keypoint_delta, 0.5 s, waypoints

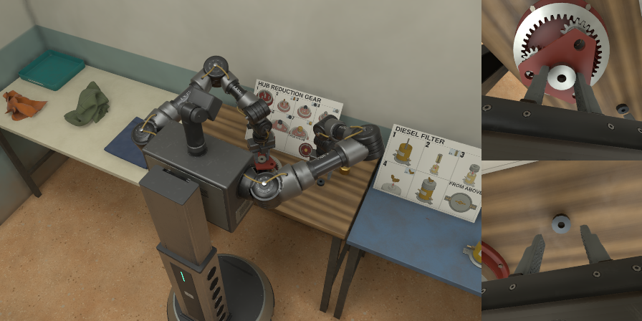R 262 1501 1227, 0 100 0, 90 0 -43, 54. L 5 1447 1283, 0 100 0, 95 0 30, 38. Base. Camera 1565, -5 75 66, 100 6 0

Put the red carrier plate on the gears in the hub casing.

R500500500500500500499500499 L500530500511499504492500497 B500500500
